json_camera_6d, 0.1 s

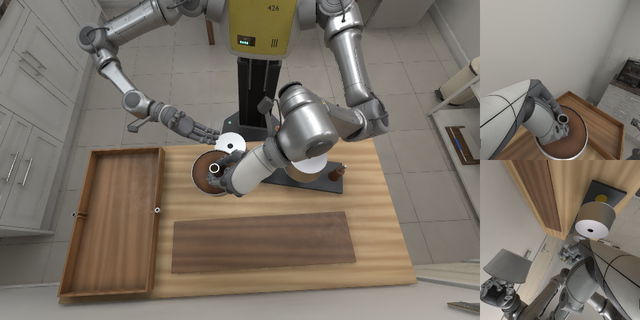R -121 -89 652, 73 15 -66, 57 39 72, 104, tips 8 -17 129, 25 120 131, 7 120 132, -11 121 127. L -57 23 520, -59 -3 81, 50 -80 33, 9, tips 16 -32 134, 17 -66 135, 7 -49 67, -12 -46 60. Base. Camera 937, -1 -38 -92
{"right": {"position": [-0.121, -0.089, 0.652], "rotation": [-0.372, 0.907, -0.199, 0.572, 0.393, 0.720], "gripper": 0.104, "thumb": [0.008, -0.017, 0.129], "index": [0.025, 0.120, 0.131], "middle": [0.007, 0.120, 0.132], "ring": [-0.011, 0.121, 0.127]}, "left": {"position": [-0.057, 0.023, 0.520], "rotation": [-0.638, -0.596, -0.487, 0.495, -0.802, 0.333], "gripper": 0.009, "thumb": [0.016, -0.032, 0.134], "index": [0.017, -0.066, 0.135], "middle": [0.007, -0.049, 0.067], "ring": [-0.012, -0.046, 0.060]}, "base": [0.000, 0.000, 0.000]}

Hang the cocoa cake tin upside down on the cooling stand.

{"right": {"position": [-0.132, -0.087, 0.631], "rotation": [-0.414, 0.824, -0.387, 0.634, 0.566, 0.527], "gripper": 0.104, "thumb": [0.008, -0.017, 0.129], "index": [0.025, 0.119, 0.130], "middle": [0.007, 0.121, 0.131], "ring": [-0.011, 0.121, 0.127]}, "left": {"position": [-0.069, -0.022, 0.497], "rotation": [-0.635, -0.600, -0.486, 0.502, -0.799, 0.330], "gripper": 0.000, "thumb": [0.017, -0.051, 0.128], "index": [0.019, -0.048, 0.128], "middle": [0.007, -0.049, 0.068], "ring": [-0.012, -0.046, 0.060]}, "base": [0.000, 0.000, 0.000]}
